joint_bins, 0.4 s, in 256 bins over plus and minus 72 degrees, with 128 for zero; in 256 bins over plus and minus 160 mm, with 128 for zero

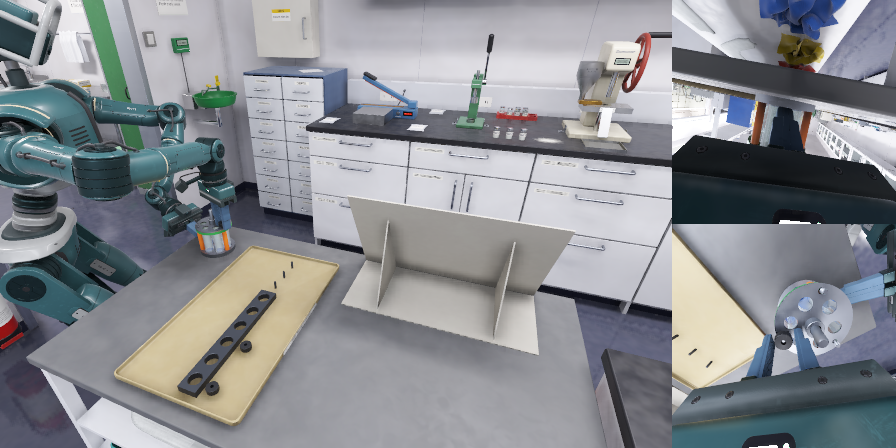R joints 92 56 -101 109 -92 80 29, 432 -249 99, 0 0 -100, -41 91 0, 29. L joints 82 -4 -133 103 -19 -54 -58, 376 -175 25, 53 -75 -39, 82 57 1, 0. Torso joints 378. Base. Camera 388 -1202 592, 33 81 -49, 92 -38 -2

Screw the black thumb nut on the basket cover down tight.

128 128 128 127 128 128 49 66 128 128 128 128 128 128 128 1 129 128 128 128
